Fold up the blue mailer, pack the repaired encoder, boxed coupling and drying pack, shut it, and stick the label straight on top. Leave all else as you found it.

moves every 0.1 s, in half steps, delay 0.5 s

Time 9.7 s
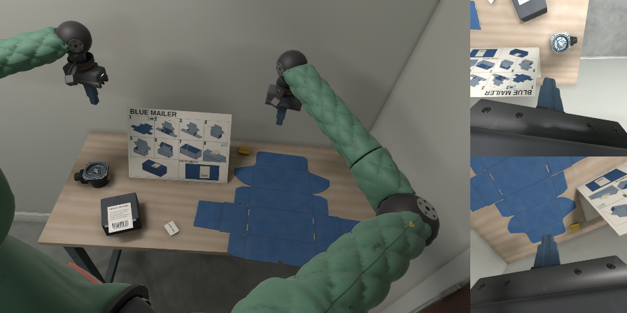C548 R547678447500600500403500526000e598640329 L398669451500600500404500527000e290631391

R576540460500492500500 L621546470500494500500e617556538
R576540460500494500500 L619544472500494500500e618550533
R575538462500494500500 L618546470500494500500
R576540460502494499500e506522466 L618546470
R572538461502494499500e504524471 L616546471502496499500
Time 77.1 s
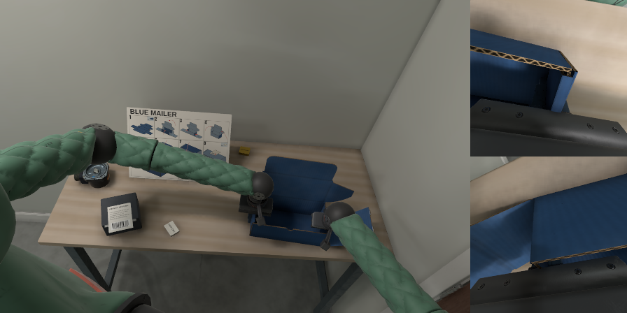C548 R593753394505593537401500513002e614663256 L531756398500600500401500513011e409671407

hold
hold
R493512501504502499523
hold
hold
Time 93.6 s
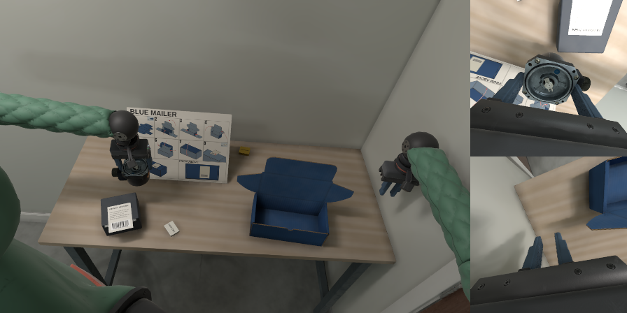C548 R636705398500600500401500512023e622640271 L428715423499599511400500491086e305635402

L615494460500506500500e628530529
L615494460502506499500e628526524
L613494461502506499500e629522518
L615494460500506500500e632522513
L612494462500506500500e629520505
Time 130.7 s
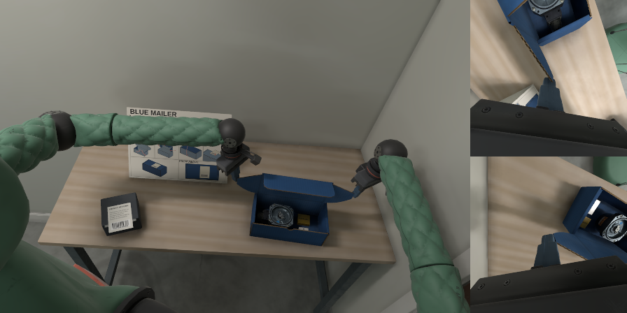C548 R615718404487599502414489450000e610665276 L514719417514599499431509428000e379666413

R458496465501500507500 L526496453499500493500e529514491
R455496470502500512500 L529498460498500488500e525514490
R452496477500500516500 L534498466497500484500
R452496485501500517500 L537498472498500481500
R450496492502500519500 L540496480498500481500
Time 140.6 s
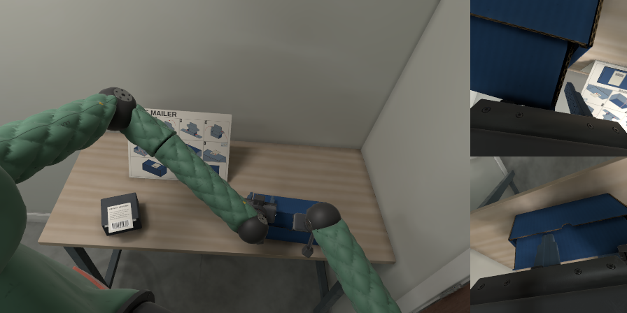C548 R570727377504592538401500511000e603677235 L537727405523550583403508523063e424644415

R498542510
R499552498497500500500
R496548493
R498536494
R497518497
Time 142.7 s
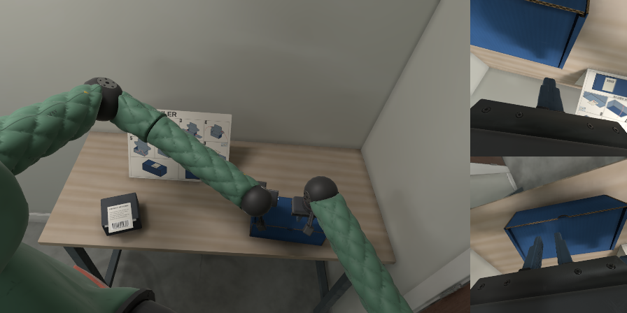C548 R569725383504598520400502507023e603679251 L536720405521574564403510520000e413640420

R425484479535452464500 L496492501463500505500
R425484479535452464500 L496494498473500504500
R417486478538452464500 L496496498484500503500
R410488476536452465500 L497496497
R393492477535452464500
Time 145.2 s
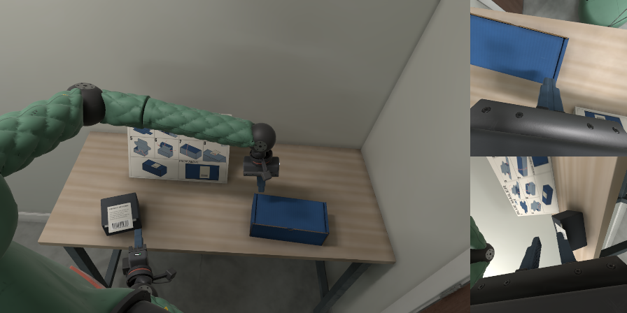C548 R437727366476520595501598480030e552721242 L535718406512598485401514510000e403646420

hold
hold
hold
hold
hold
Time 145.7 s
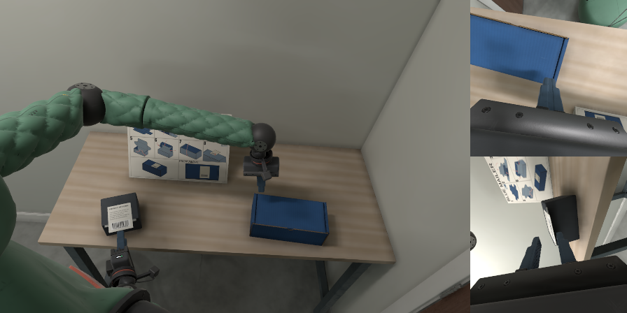C548 R424736370471517594505599484030e543726246 L535718406512598485401514510000e404646420

R500500500
hold
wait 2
R491502520
R485506541500500500486e488506549
R484506550
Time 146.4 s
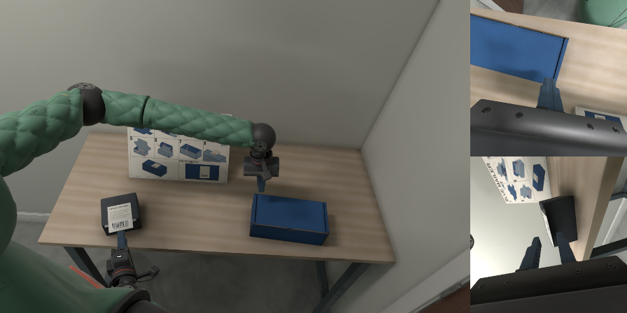C548 R424737370471517594505598483030e542726246 L535718406512598485401514510000e404646420

R486504543
R491502523
hold
hold
R499498496500500500484
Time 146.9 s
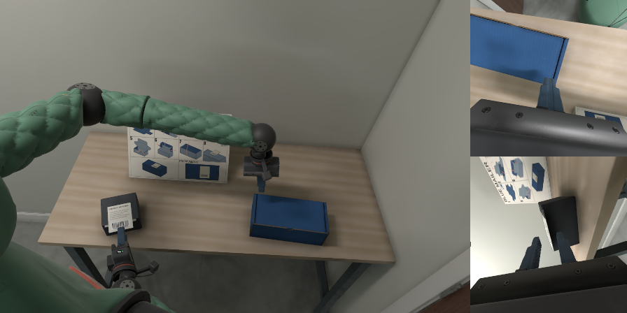C548 R422738376471517594505599484026e541726250 L535718406512598485401514510000e404646420

hold
hold
R499504498499500498500
hold
hold
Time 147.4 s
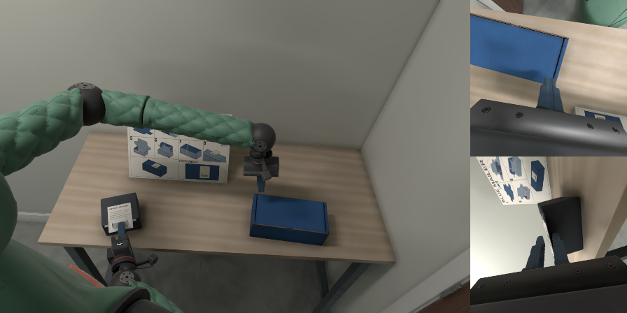C548 R421739380471517594505598483016e539727255 L535718406512598485401514510000e403646420

R499478498
R499452498
R503428497
R510424497e523490528
R533436499500504500500e535486520
R557458503500506500500
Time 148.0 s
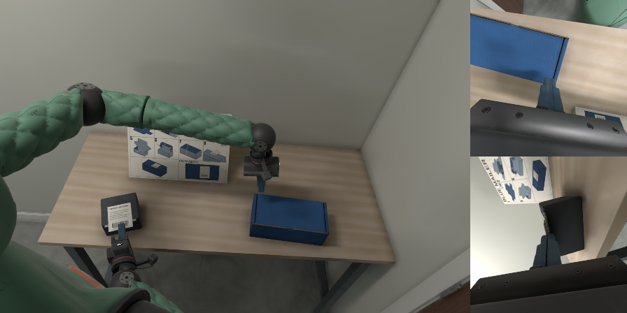C548 R421738380471516594505599484000e538727255 L535718406512598485401514510000e404646420

R582480502500506500500
R602490504500508500500
R619496503500510500500e581460469
R623496502502510499500e581456469
R628496504502510499500e581452467
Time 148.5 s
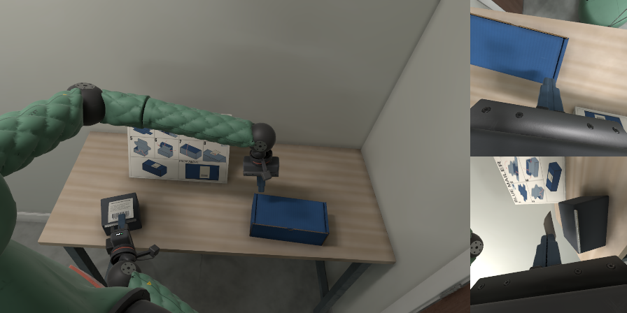C548 R426723380473518595505598483000e543726258 L535718406512598485401514510000e403646420

R628496504500512500500e577452465
R629496505500512500500e574448467
R625496503500512500500e570448468
R628496504502510499500e569444467
R625496503500510500500e563444469
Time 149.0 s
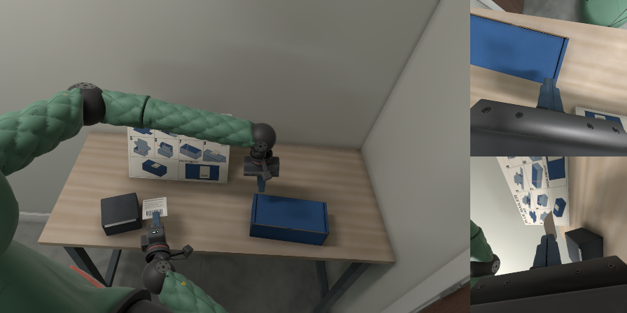C548 R454721382480518596504598483000e561717251 L535718406512598485401514510000e403646420

R626496505500512500500e558444470
R625494503500512500500e554444471
R629494505502512499500e552442472
R628494504502510499500e548442473
R628496504500510500500e544444474
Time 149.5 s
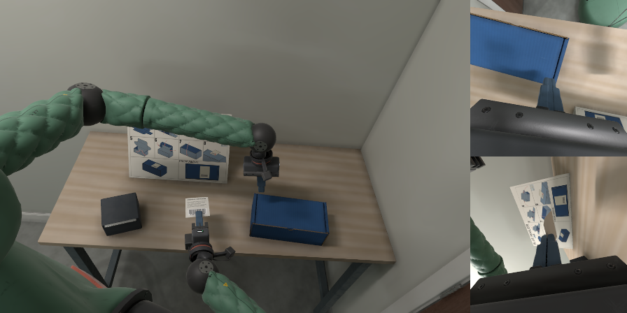C548 R484720383488518598502598482000e580704241 L535718406512598485401514510000e403646420

R625498503500512500500e541448477
R626496502500512500500
R625494503500512500500
R616494503500510500500
R606494503502510499500
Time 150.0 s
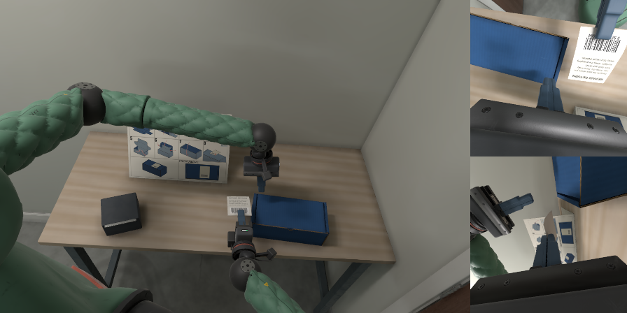C548 R518720385497517598501599483000e594688232 L535718406512598485401514510000e403646420

R589500501502508499500e518472493
R565504501500506500500e511482501
R543516501
R520528499
R506522498
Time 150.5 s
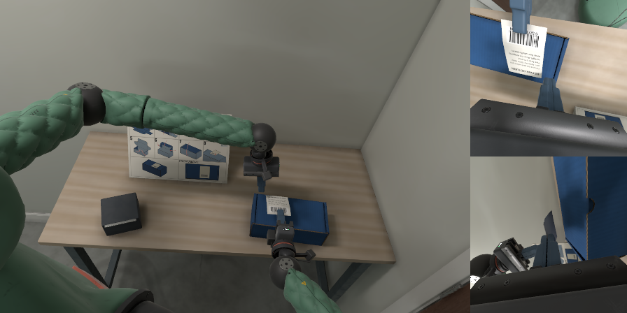C548 R552719387507518598498598483000e603675225 L535718406512598485401514510000e403646420

hold
R496498498
R496498498
hold
hold
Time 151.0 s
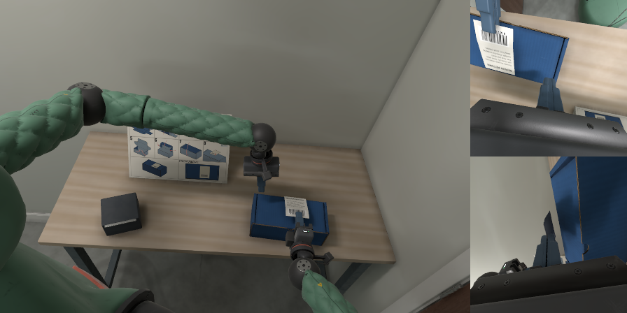C548 R566724387510517598498598483000e605671223 L535718406512598485401514510000e403646420

hold
R497494500
hold
hold
hold
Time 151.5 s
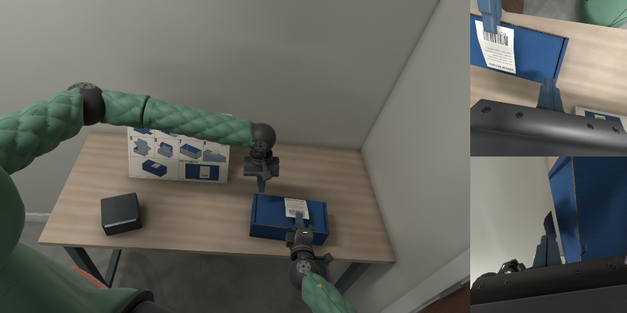C548 R566724387510517598498598483000e604672223 L535718406512598485401514510000e403646420

R497508497500502500500 L517502496500502503500
R502518496 L542506494499502506500
R503526495499502498500 L572512490499502508500
R505524496 L589514489499502511500e624500462
R502522496500502500500 L598516487499502511500e635498453
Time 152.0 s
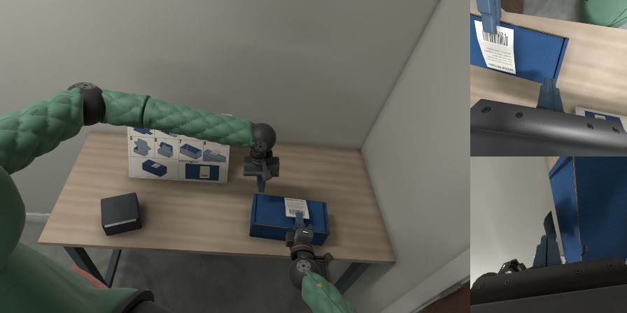C548 R566724388510517598498598483000e604672223 L535718406512598485401514510000e403646420

R502516496 L592514489500502510500e629498448
R497506497 L576518489500502510500e615504444
L560522492501502507500e598508445
R494496499 L536536496e573516453
L517544499501500502500
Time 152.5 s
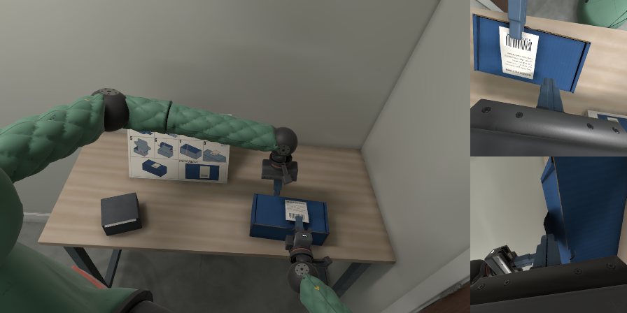C548 R566729387511518598498598482000e602675222 L548721405506598483401508511000e419646416

L504542499
R497496500500502500514 L500532497
R499494498 L497518497
R497490497
R498490494
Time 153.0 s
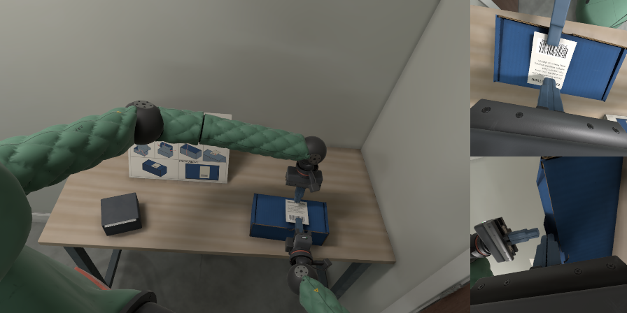C548 R567731387512518598498598483000e601676222 L567729403498598483401500513000e443647406

R497490490
R495492475
R493494460
R491502448
R489512449e501488476
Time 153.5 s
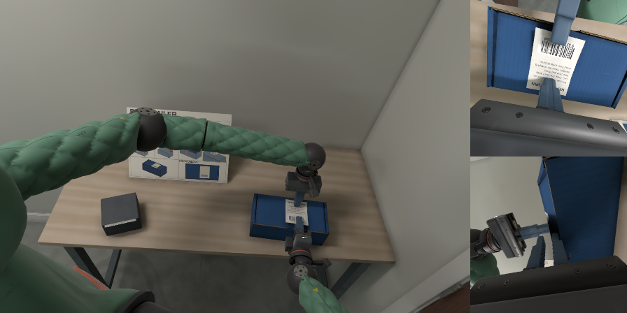C548 R567731387513518598497598483014e601676222 L568734403498599483401500513000e446650403

R493530467
R498542491
R499544508
R500532516
R499518514
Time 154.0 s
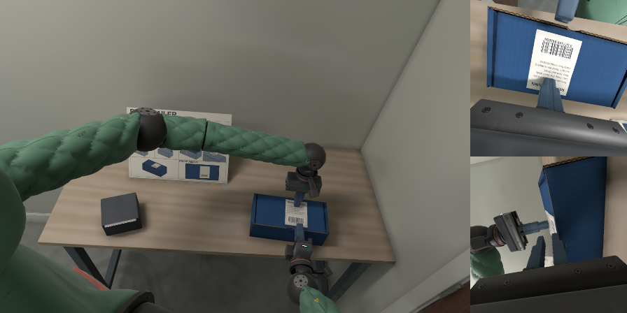C548 R566730379513518598497598482014e602673217 L568734403498599483401500513000e446650402

R498506510 L497502497
R498498504 L495502488
R498496501 L494502477
L492504462
L491504451
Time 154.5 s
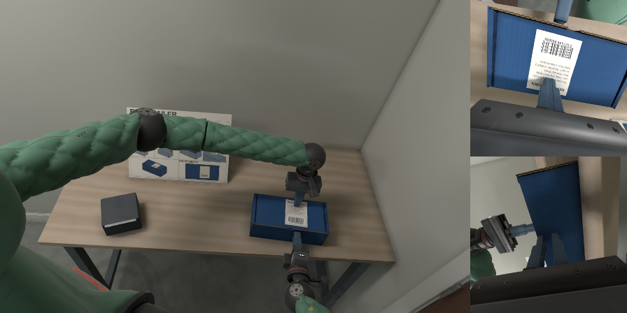C548 R566740377513517598498598483014e599677216 L568734403498599483401500513000e446650402

L490504444
L489502439e508512488
L489502442497500500500e510510490
L490502444e510510490
L490502454
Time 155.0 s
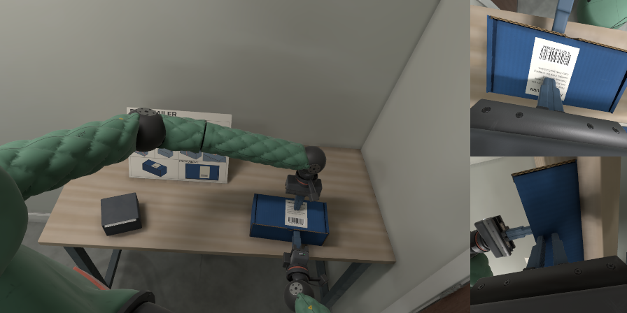C548 R566741378513518598498598483014e598678216 L568734399498599484401500512000e445651403

L493500460
L494500477
L497500490
hold
hold
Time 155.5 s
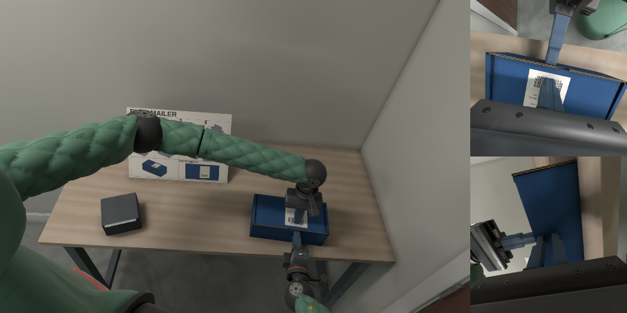C548 R566741378513517598498598483014e598678216 L566735385498599483401500513000e443652403

R494494484 L496476498
R493490467 L494450499500500500540
R493486451 L485426504502500499540
R498482444502500499540 L468420505503500500540e483462527
R509474446502500499540 L448428509504500499540e464462535
R522470451500500500540 L429440514507500499540e448468538
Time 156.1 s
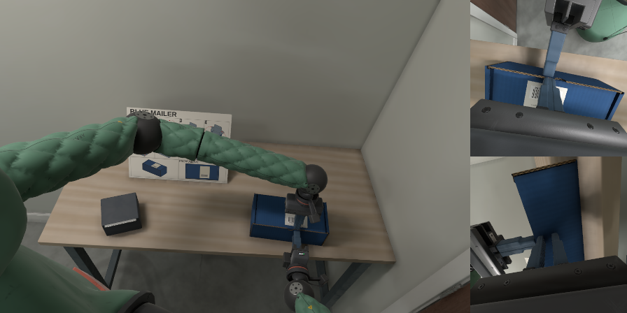C548 R566741378513517598498598483014e598678217 L566735381498599483401500513000e443653403

R535464458500498500531 L407450519510500500540e429472543
R546462465 L394454522512500498540e418472545
R552460465 L390456523512500498540e412472541
R550458466 L394456522510500500524e416470536
R544462469 L407462517510500500500e429474527
